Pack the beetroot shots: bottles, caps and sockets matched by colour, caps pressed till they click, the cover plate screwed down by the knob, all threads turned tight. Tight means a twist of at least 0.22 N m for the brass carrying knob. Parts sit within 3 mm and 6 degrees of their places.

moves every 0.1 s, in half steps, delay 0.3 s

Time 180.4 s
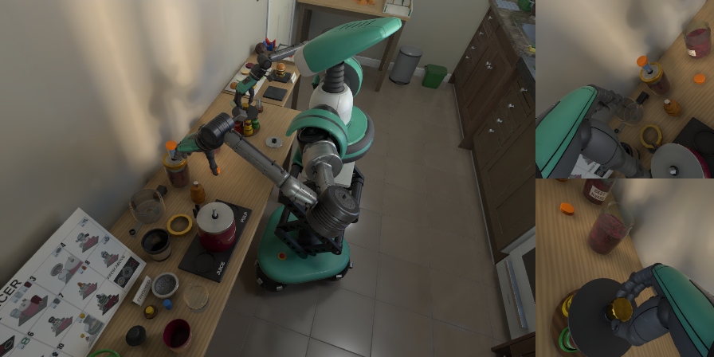C549 R485713559500600500408500461027t514525624i524567625m507567625r490543556l478542551e583650599 L460661405500600500578500438096t515512623i521394624m504394625r487393622l472396602e546640349

R503510497501602498500
R503510497501610498500
R503510497501614498500
R503510497501616498500e376486471
R501510498501616498500e379484463
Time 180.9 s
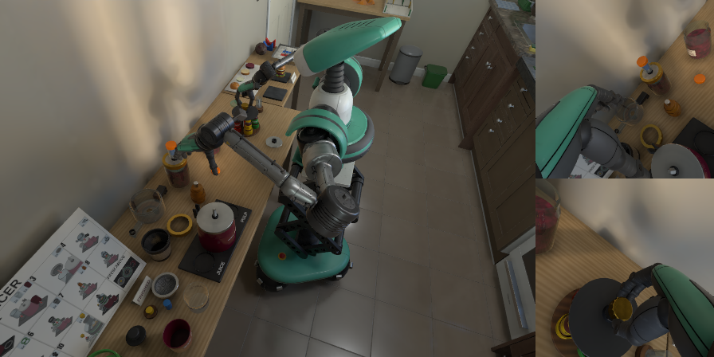C549 R485713559500600500409500542027t514526624i525568625m507568625r490543556l478542551e578651599 L460661406500600500578500438096t515512623i521394624m504394625r487393622l472396602e546640349

R501510498502616496500e388498456
R501510498502616496500e405504457
R501510498502614496500e415482450
R501510498502614496500e425454445
R501510498501592498500e450456458
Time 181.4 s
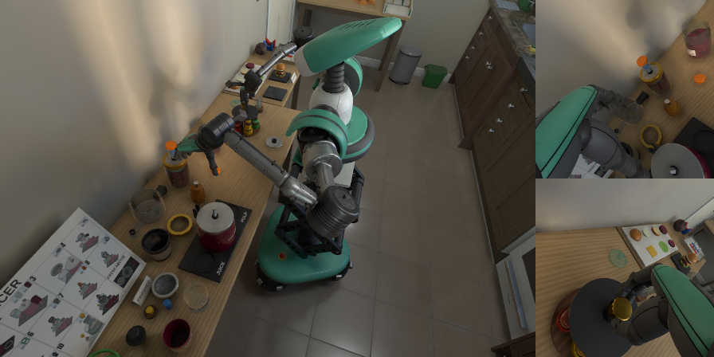C549 R485713559499600500488500599027t515526624i525568625m507568625r490543556l478542551e550648593 L460661405500600500578500438096t515512623i521394624m504394625r487393622l472396602e546640349

R501508498501550498500e475478477
hold
Rt504519495i497489497m499489497
R500510500
hold
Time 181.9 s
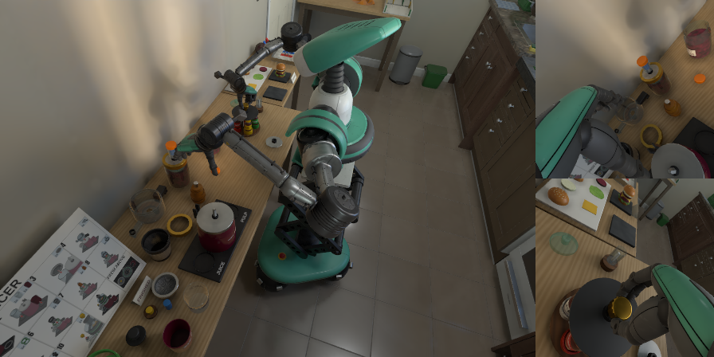C549 R485713558500600501557499583027t516526624i525568625m507568625r490543556l478542551e535640582 L460661405500600500578500438096t515512623i521394624m504394625r487393622l472396602e546640349

R500506500t501510498i499494499m500495499
R500500500498500499500t499500500i501500500m501500500e499492497
R500498500t499499500i501501500m501501500e501490498
Rt499499500i501501500m500502500e499494497
Rt500498500i500502500m500502500
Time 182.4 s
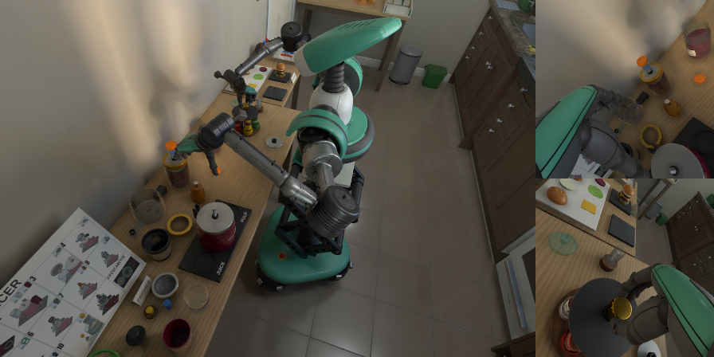C549 R485713558500600501557500582028t517525624i524569626m506568626r490543556l478542551e535640582 L460661405500600500578500438096t515512623i521394624m504394625r487393622l472396602e546640349

Rt500497500i500502500m500503500
Rt500495500i499505500m500506499r500498504l501498502
Rt499496500i499504500m500504500r500499504l501497503
Rr500498507l500498505
hold
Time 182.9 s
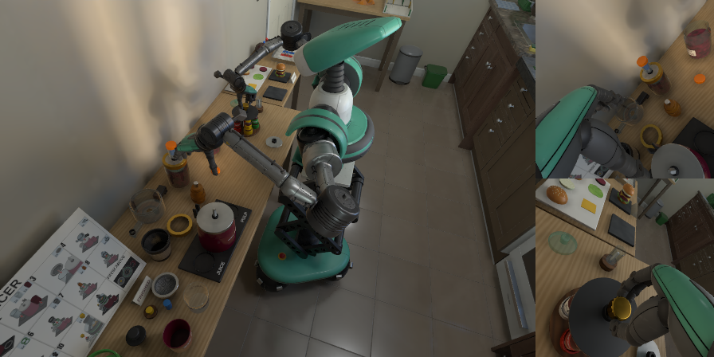C549 R485713558500600500557500582034t516522624i525572626m506571626r490543556l478542551e535639582 L460661405500600500578500438096t515512623i521394624m504394625r487393622l472396602e546640349

R502500501500476500500t500495500i500504500m500504500r500500504l500500502
R502500501500434500500t500495500r500500502l501500502
R502500501499400502500r500500502e545482527
R503498499499388502500
R504498500500388500500r500500502l500500502e576488542
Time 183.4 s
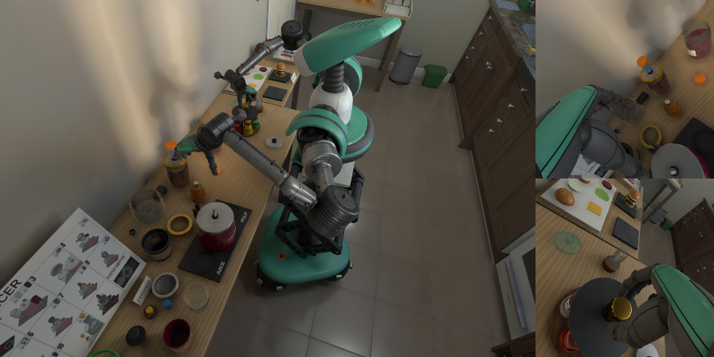C549 R485713558500600500546500589045t515517624i524577626m506577626r490541564l478539556e536639582 L460661405500600500578500438096t515512623i521394624m504394625r487393622l472396602e546640349

R503498499498388499500r500499501
R500500500497388501500e611528552
R500500500497388501500e622556550
R501500503499390502500
R501498503499392502500
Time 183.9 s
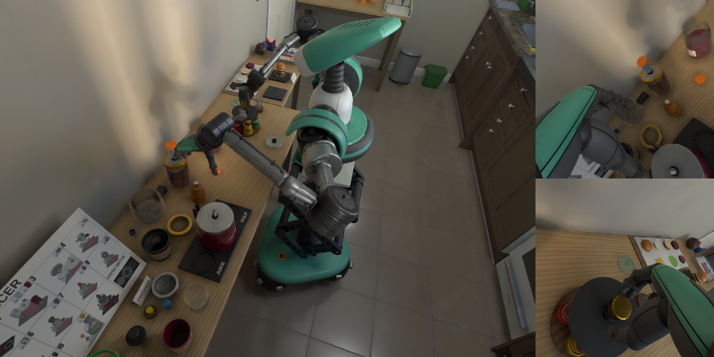C549 R485713558501600500451500587050t515514624i524579626m506579626r490540566l479539559e552636591 L460661405500600500578500438096t515512623i521394624m504394625r487393622l472396602e546640349

R499498502498396504500
R498498504497404503500
R498500506497412501500
R496500505497416501500
R496500505497420501500
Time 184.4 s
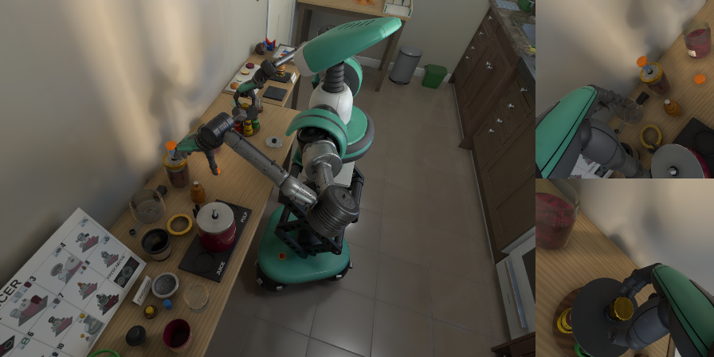C549 R485713558500600501400500509050t515514624i524579626m506579626r490540566l479539559e580647599 L460661406500600500578500438096t515512623i521394624m504394625r487393622l472396602e546640349

R497500503499418502500
R498500504499416502500e463506500 Le500500500
R497500501500406500500
R497500501498396499500
R496500498497390501500
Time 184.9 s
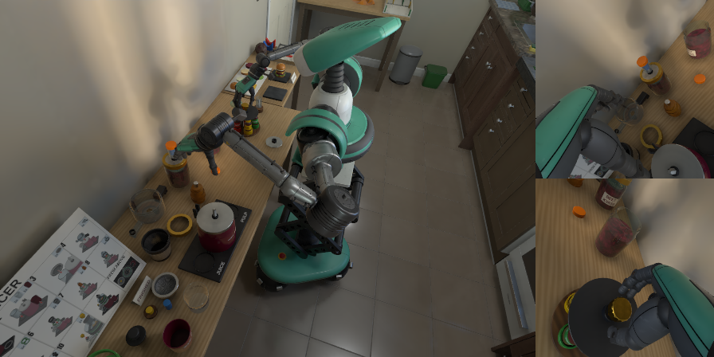C549 R485713559500600501421501439050t515514624i524579626m506579626r490540566l479539559e582649599 L460661406500600500578500438096t515512623i521394624m504394625r487393622l472396602e546640349

R498500499497388501500e404496480
R499500497500386500500
R498498499502386501500t500501500i500499500m500499500
R501502498502388501500e404498460
R500500500500388500500t500507499i500496499m500496499r500500499
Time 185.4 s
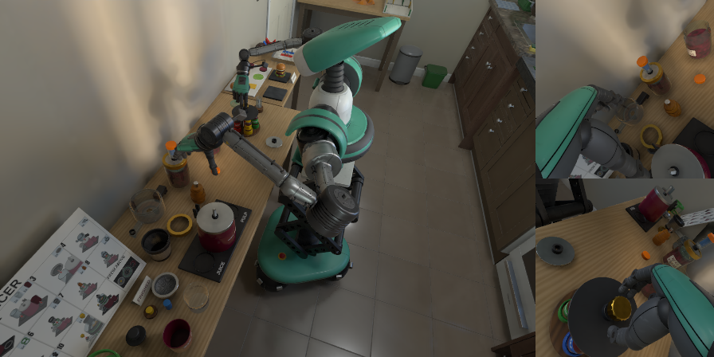C549 R484713559500600499503499400050t515514624i524579626m506579626r490540566l479539559e563650597 L460661406500600500578500438096t515512623i521394624m504394625r487393622l472396602e546640349

R500500500503386499500t500503500i500497500m500497500r500501500e423494455
R500498500503386499500t500504500i500497500m500497500
R502500501503416499500t500510499i499494500m500494499r500501498l500501498
R501500503503460499500t500503500i500498500m500498500r500499500l501500500
Rt500498500i500501500m500501500r500499501l500500501e496490494
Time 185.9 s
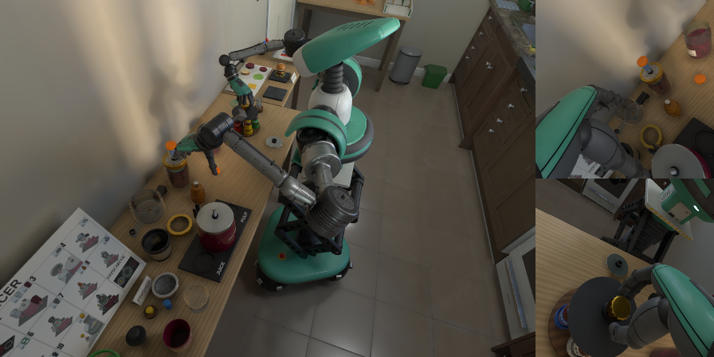C549 R484713558500600499586500449042t515518624i524576625m506576625r490540566l479539559e540649587 L460661406500600500578500438096t515512623i521394624m504394625r487393622l472396602e546641349

R501500503502498501500t500497501i501500500m500500501
Rt500503501i500495500m500495500
Rt500504500i500495500m500495500
Rt500505500i500495500m500494500
Rt500505500i500499500m500499500 L500498500
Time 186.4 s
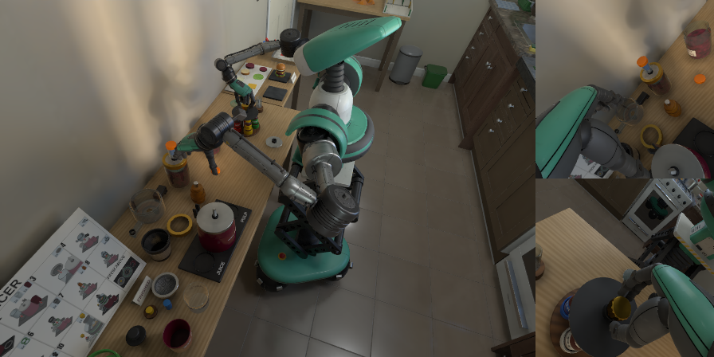C549 R484713559500600500597500475038t515520624i524573625m506573626r490540566l478539560e535647583 L460661406500600500578500438096t515512623i521394624m504394625r487393622l472396602e546640349

Rt500501500i500498500
Rt500509498i499495499m500496498r500501498l501500499
Rt501516496i499491498m500491497r500500497l501500497
Rt502520494i499489497m499490496
R500502500500508500500t502518494r500500497l501500497
R500508500500522500500t502520494i498488497m499489496r500500497l501500497
R500510500500550500500r500500497
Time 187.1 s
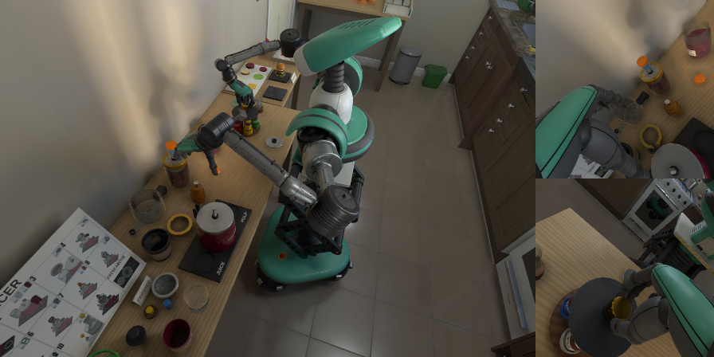C549 R484713558500600500597500475028t515526624i524569626m507569625r490540565l479539559e535648583 L460661405500600500578500438096t515512623i521394624m504394625r487393622l472396602e546640349

R499510502500584500500m500490497r500500497l500500498e536512528
R499510502500604500500r500500497l500500498e554508537
R499508502500612500500e573504543
R499508502500614500500r500501498l500501498e582504542
R501508503500614500500e592506540
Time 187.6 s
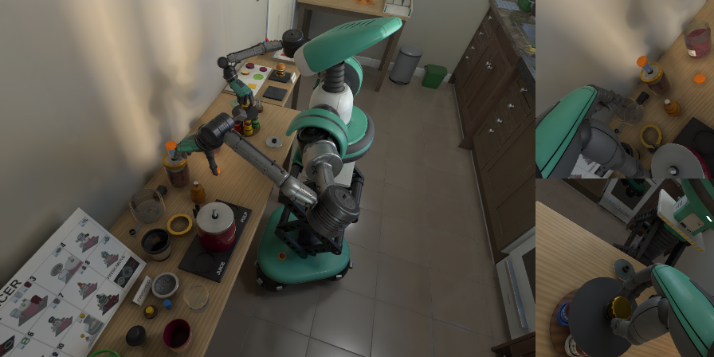C549 R484713559500600500577500437027t515526624i524569625m506568625r491540560l479539554e542649589 L460661405500600500578500438096t515512623i521394624m504394625r487393622l472396602e546640349

R501508503500612500500e598502534
R502508501500612500500r499501499l500501499e603500527
R502508501500612500500
R502508501500608500500
R502508501500602500500r500501499l500501499
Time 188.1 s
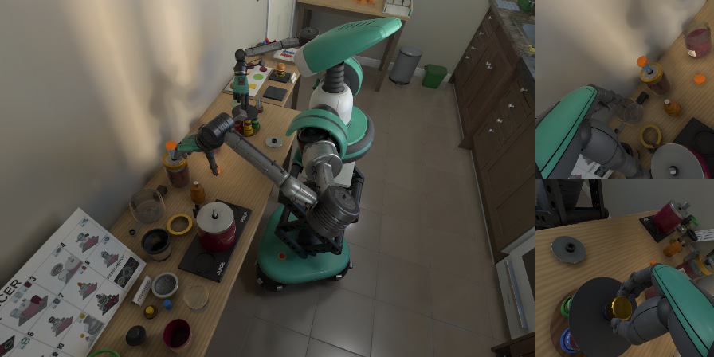C549 R484714559500600500499500400027t515526624i524569625m506568625r491541558l479540552e561649597 L460661405500600500578500438096t515512623i521394624m504394625r487393622l472396602e546640349

R503508499500592500500
R502508496500586500500
R502508496500584500500r500502499
R503508497500584500500
R503508497500586500500
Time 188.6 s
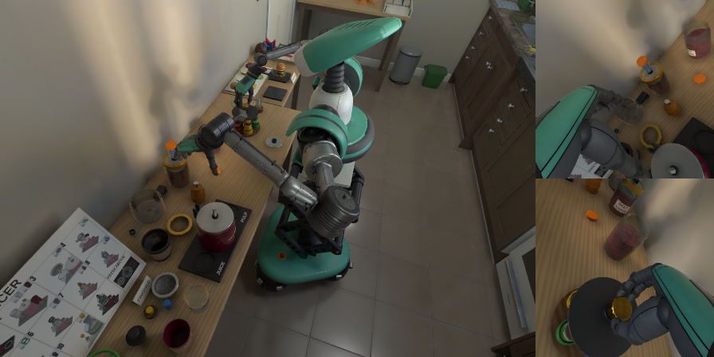C549 R485714559500600501415500447027t515526624i524568625m506567625r490542556l478542551e583651599 L460661405500600500578500438096t515512623i521394624m504394625r487393622l472396602e546640349

R502508496499592497500
R502510496499602497500
R502510496501608498500
R502510496501612498500
R502508496502606496500
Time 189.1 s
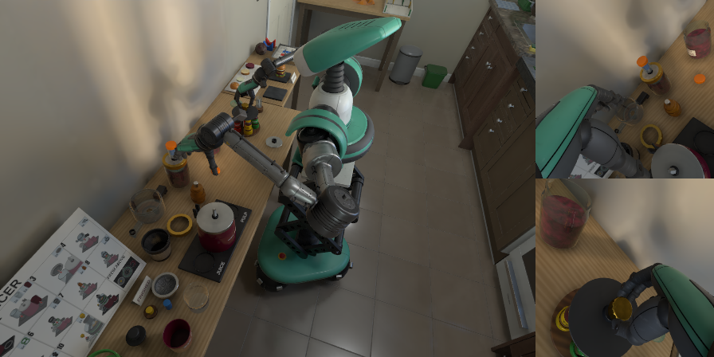C549 R485714559500600500401500513027t513526624i524568625m506568625r490543556l478542551e582651599 L460661405500600500578500438096t515512623i521394624m504394625r487393622l472396602e546640349

R501508498502568496500t506520494
R501508498501528498500
R503508499
hold
R501508498501502498500t506524492i498487496m500489496
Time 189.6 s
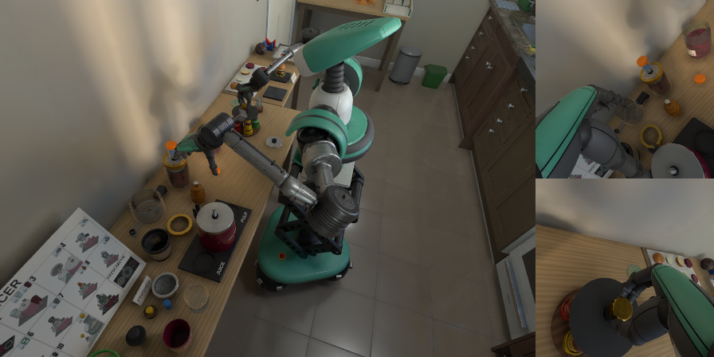C549 R485714559500600500445500584027t512526624i524568625m506568625r490543556l478542551e559650596 L460661405500600500578500438096t515512623i521394624m504394625r487393622l472396602e546640349

R501508498501514498500t507535486i497481494m500483494r500500501l500500501
R501508498501528498500t508537485i497480493m500482493
R501508498499542497500r499500500
R501508498499552497500
R501508498499556497500
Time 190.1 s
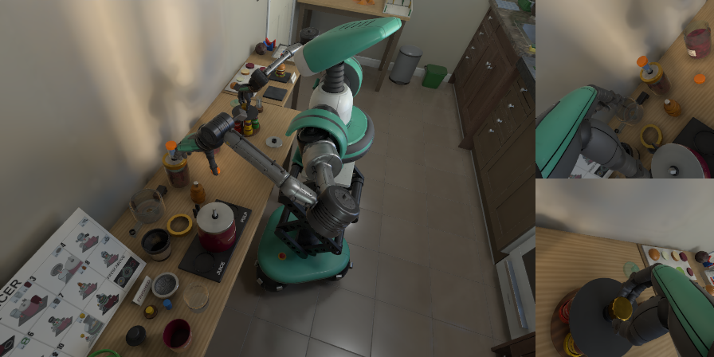C549 R485714559499600500451499587026t513526624i524568625m506568625r490543556l478542551e557650596 L460661405500600500578500438096t515512623i521394624m504394625r487393622l472396602e546640349

R501508498501554498500
R501508498501536498500e471502486
Rt511537485l500500499
hold
Rt513537484
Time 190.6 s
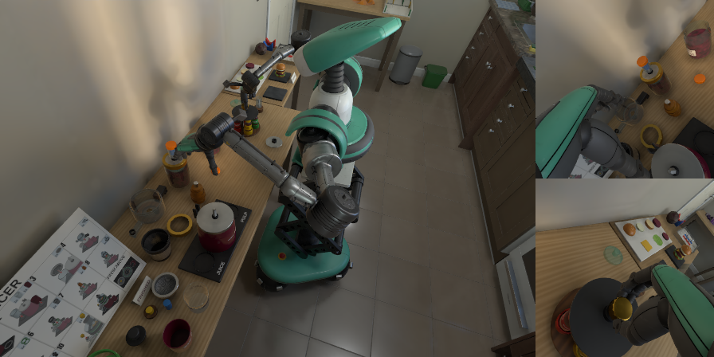C549 R485714559500600500491500600026t512526624i524567625m507568625r489543556l478542551e547652591 L460661405500600500578500438096t515512623i521394624m504394625r487393622l472396602e546640349

R503508499498504499500
R503508499498514499500e490496494
R503508499501528498500e477486486
R501510498501538498500t513537484e469478481
R501510498501542498500e468474478
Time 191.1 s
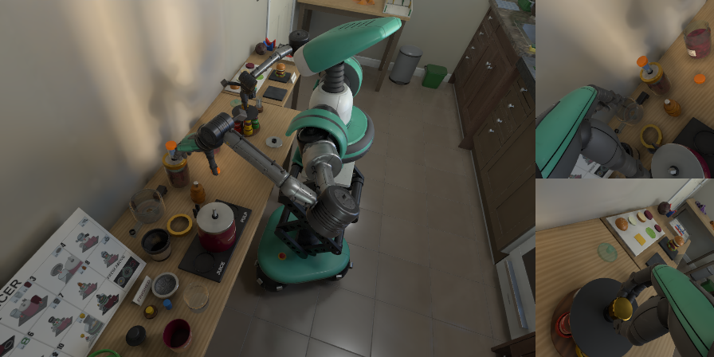C549 R485714559500600500498500600026t511527624i524567625m507568625r489543556l478542551e546651591 L460661405500600500578500438096t515512623i521394624m504394625r487393622l472396602e546640349

R502508501498544499500e472468478
R502508501498542499500t516537484i497480493m498480492e473468476
R503508499499528497500e481484483
R503508499501512498500e489498491
Rt518537483i495480493
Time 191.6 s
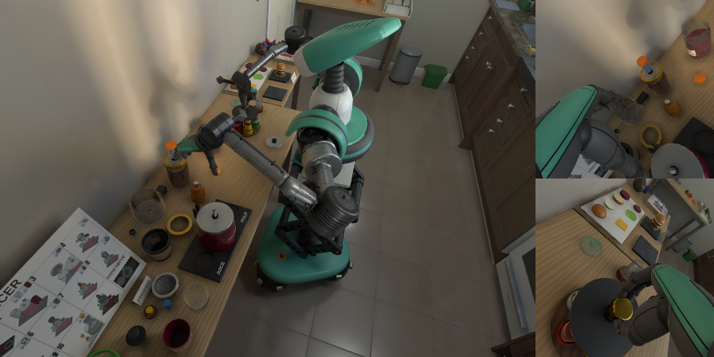C549 R484714558500600500527500596026t510527624i524567625m507568625r489543556l478542551e540645586 L460661405500600500578500438096t515512623i521394624m504394625r487393622l472396602e546640349

hold
R502508501498500499500t519537483
R502502501498488499500
R502498501500476500500t514529490i496484495m500486495
R500498500500480500500t505510498i499494499m500495499
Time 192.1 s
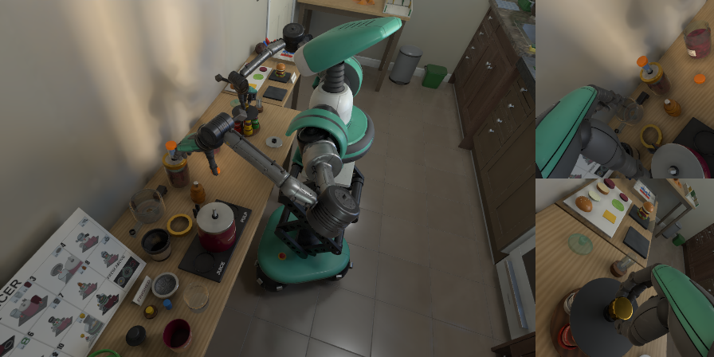C549 R485714558500600501538500593025t510527623i525566625m505568625r489543556l478542551e538642584 L460661405500600500578500438096t515512623i521394624m504394625r487393622l472396602e546640349

R500498500t498500500i501500500m500501500
Rt497499500i500501500m500502500
Rt498499499i500501499m500502499
Rt499499499i499502499m500503499
Rt501494500i500505500m500506500r500499501l500499501
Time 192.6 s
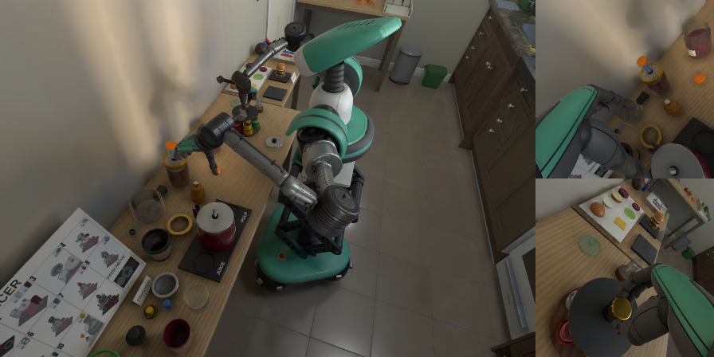C549 R485713558500600500525500597027t512525624i526568625m505568626r489543556l478542551e540641586 L460661406500600500578500438096t515512623i521394624m504394625r487393622l472396602e546640349

Rt503493500i499508500m501507500r500500503
Rt504495501i499505501m501504501r500499505l501498505
Ri499501500m501501500r501497505l501499504
R500500500500494500500t502497500i499502500m500502500r501498506l501499506
R500500500500464500500t502496500i499503500m500504500r500500503
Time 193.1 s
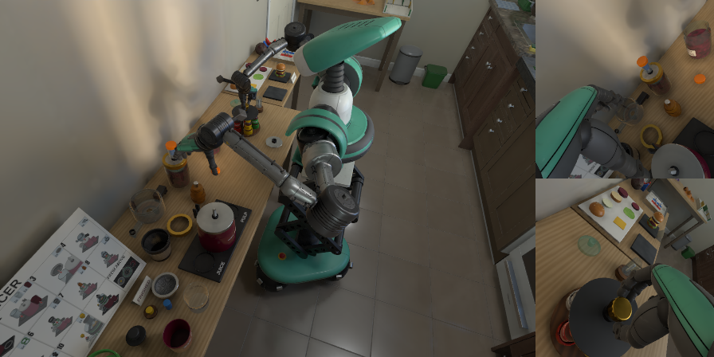C549 R485713558500600500525500597039t511520624i525574625m505574625r489543557l477541551e540641586 L460661405500600500578500438096t515512623i521394624m504394625r487393622l472396602e546640349

R502500501500432500500t501501500i499499500m500499500r500501503l501499504e538488522
R504498502498414499500r500500502l500500502
R504498500497410501500i500497500l501500501
R503498499499410502500e579500535
R500500500499416502500
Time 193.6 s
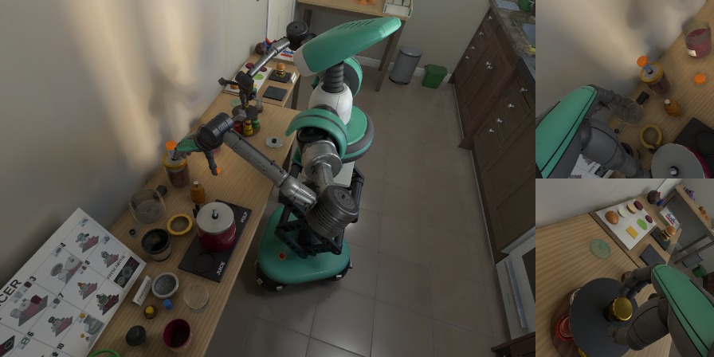C549 R485713558500600500501500600048t515515624i524578625m506578625r490541564l478539558e543640588 L460661405500600500578500438096t515512623i521394624m504394625r487393622l472396602e546640349

R500498500500446500500
hold
hold
Rt500502500i500498500m500497500
R500500500499500502500t500508500i500492500m500492500
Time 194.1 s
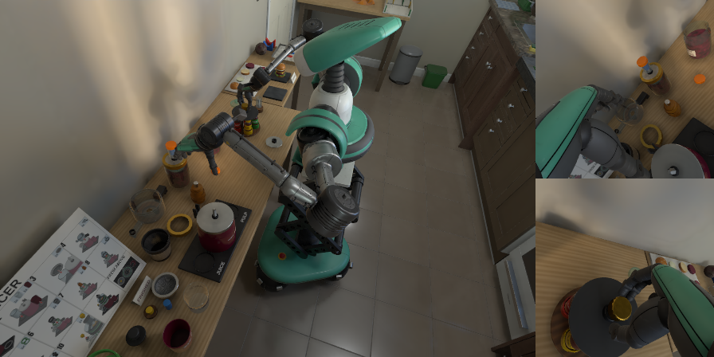C549 R485713559500600500435500576041t515518624i524575625m506575625r490541565l479539559e561641596 L460661406500600500578500438096t515512623i521394624m504394625r487393622l472396602e546640349

Rt500511500i500488500m500488500
R502500501500500500500t500511500i500488500m500488500
Rt500508500i500502499m500502499
Rt501513496i499493497m500494496r500500499l500500499
Rt503527490i498486495m499487493r500500497l500500497
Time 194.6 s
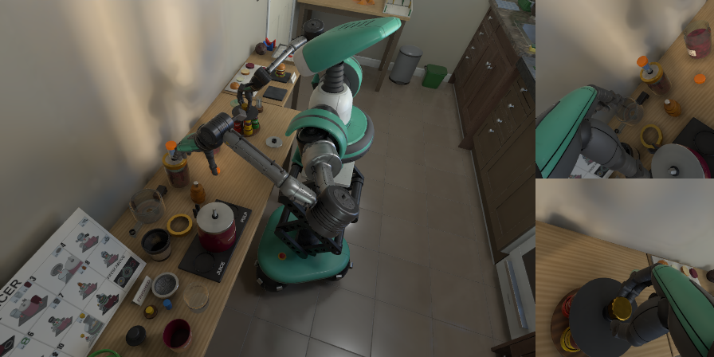C549 R485713559499600500435499576030t515524624i524569626m506570626r490541565l479539559e562641596 L460661405500600500578500438096t515512623i521394624m504394625r487393622l472396602e546640349

Rt504535484i497478493m499479491
R500502500500502500500t504534485m499480492r500500497
R500506500500514500500t504534485r500500497l501501498
R501510498500528500500l501501498
R501512498501536498500r500500497l501501498e459494483
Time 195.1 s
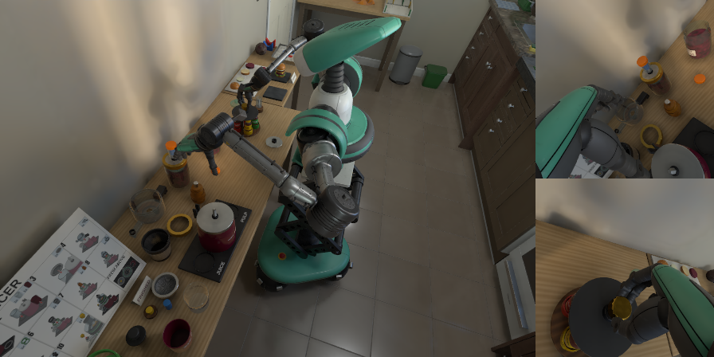C549 R485713559500600500435500576026t515528624i525569625m506568625r490541563l479539557e562641596 L460661405500600500578500438096t515512623i521394624m504394625r487393622l472396602e546640349

R503510499499538497500r500500497l500500498e459492483
R504510502499526497500t510534486m500480492l500500498
hold
Rt513535485i496482494r499501498l500501498
hold
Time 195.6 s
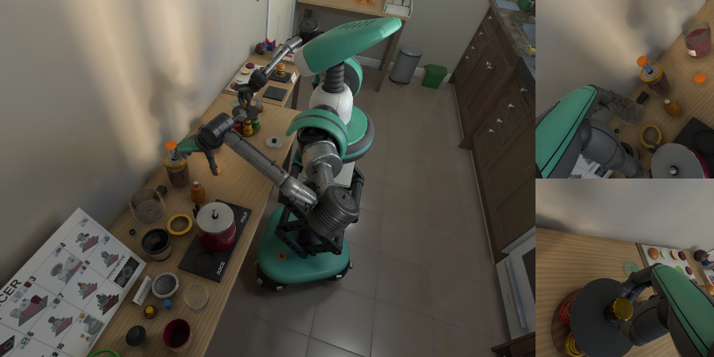C549 R484713558499600501453499588025t509528623i525567625m506569625r491541559l479540554e555640593 L460661405500600500578500438096t515512623i521394624m504394625r487393622l472396602e546640349

R504510500499504497500t514535485
R504510500499510497500
R504510500499518497500t515535485r500502499l500501499
R504510500499522497500
R504510500499520497500t517536485m498479492
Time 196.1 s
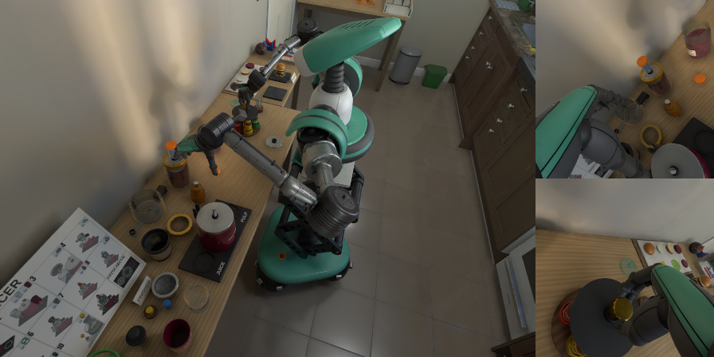C549 R484713558499600501458499591025t509528623i525566625m507569625r490541557l479541551e553640593 L460661405500600500578500438096t515512623i521394624m504394625r487393622l472396602e546640349

R506510500498514499500
R506510500t519536484i496482494
hold
Rt521536484
hold
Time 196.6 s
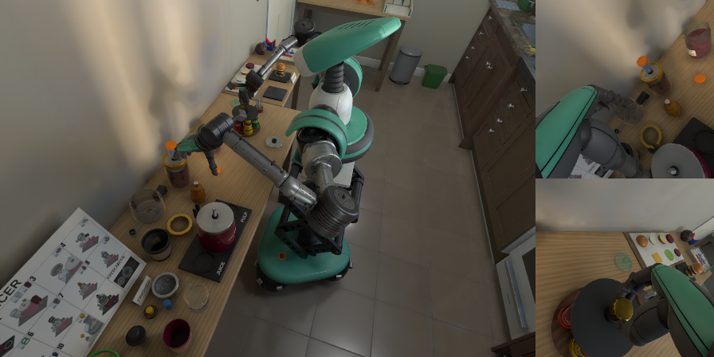C549 R484713558499600500469499595025t507528623i525566625m508569625r490543556l478542551e550640592 L460661405500600500578500438096t515512623i521394624m504394625r487393622l472396602e546640349

R506504500499492497500
R504500500499484497500t515528490i497485496m498483494
R504500500499488497500t505510498i499495499m499494498
Rt498500500i500500499m500501500
R503500499t498499500i499501500m501502500
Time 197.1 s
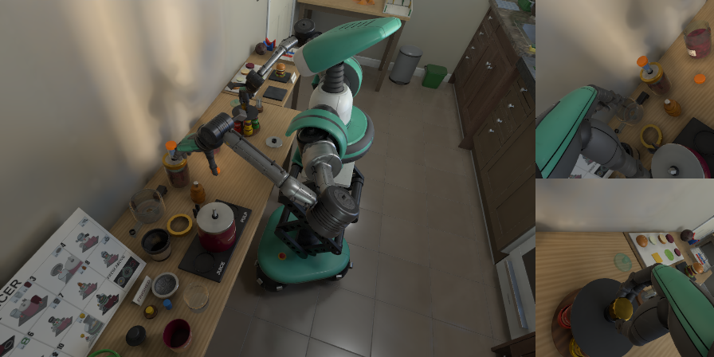C549 R485713558499600500466499594025t509528623i525566625m508569625r490543556l478542551e551640592 L460661405500600500578500438096t515512623i521394624m504394625r487393622l472396602e546640349

R503500499500502500500t498499500i499501500m501502500
Rt499498500i499501500m500502500
Rt501493500i500504500m500505500r500499501l500499501
Rt503488500i499511499m499511499r500499502l501497503
Rt505489501i499514500m499509500r500498506l500499504
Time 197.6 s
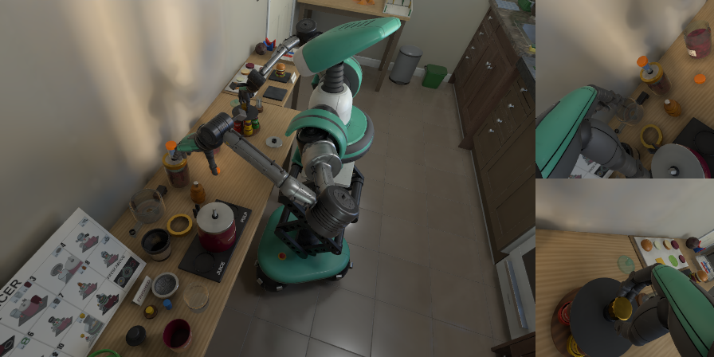C549 R485713558500600500461500592030t509526624i525569625m508572625r490543556l478542551e553640593 L460661405500600500578500438096t515512623i521394624m504394625r487393622l472396602e546640349

Rt505493500i499508500m499504500r500499504l501498504
Ri499501500r500497504l500499505
Rr500499505l500500503
R499496502t501500500l500500503
R499480502
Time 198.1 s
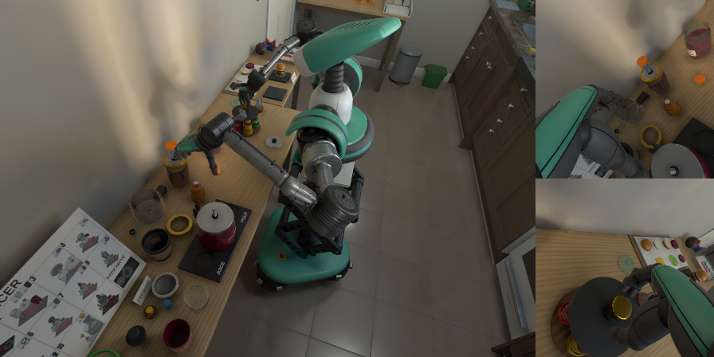C549 R485713558500600500461500592053t513514624i524583625m507582625r490541560l478540554e553640593 L460661405500600500578500438096t515512623i521394624m504394625r487393622l472396602e546640349

R500462500
R502450496r500500501l501500501e511480500
R507446494e512474498
R518442483
R529442471
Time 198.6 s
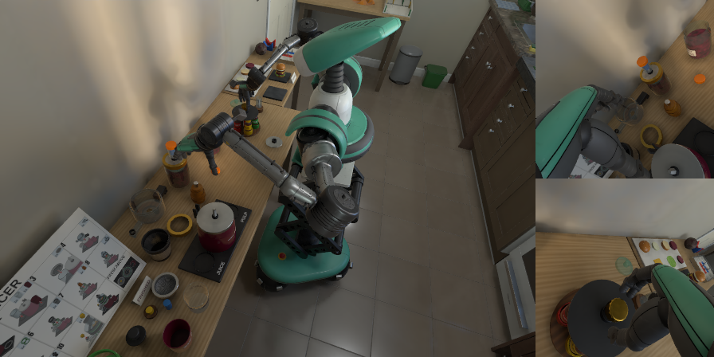C549 R485708558500600500461500592052t515513624i524580625m507581625r490540565l478539559e554638593 L460661406500600500578500438096t515512623i521394624m504394625r487393622l472396602e546640349

R538440460
R544438455
R544438455
R542444457e501466487
R534454464e503460486
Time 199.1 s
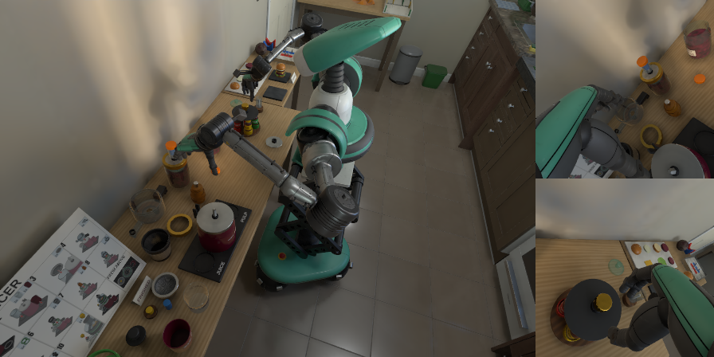C549 R491695553500600500461500592052t515513624i524580625m507581625r490540566l479539559e557633592 L460661406500600500578500438096t515512623i521394624m504394625r487393622l472396602e546640349

R526466474e506460485
R514480486e505474489
hold
hold
hold
